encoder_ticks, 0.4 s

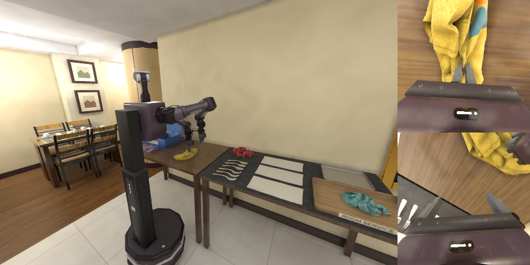R joints 107 37 -127 99 -62 9 19, 490 -202 151, 0 0 -100, 76 65 0, 110. L joints 87 -5 -128 59 -55 15 -19, 527 -13 40, 0 0 -100, -1 100 0, 7. Torso joints 801. Base. Camera -664 -966 656, 80 55 -26, 56 -83 -3
3267,2469,609,3175,1341,2155,2269,110,3040,1987,594,2724,1420,2222,1832,7,801,0,0,2048

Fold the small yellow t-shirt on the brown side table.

3268,2469,609,3176,1340,2155,2269,110,3058,2012,613,2758,1402,2213,1863,6,801,0,0,2048
